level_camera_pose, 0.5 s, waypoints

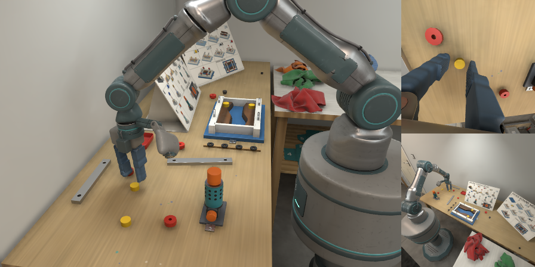R -175 552 766, 8 100 -3, 87 -9 -49, 38. Base. Camera 598, 0 48 88, 100 0 0
R456638441508600497587491451038 B500500500

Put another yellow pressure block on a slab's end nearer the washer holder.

R456646441508600497587491451038
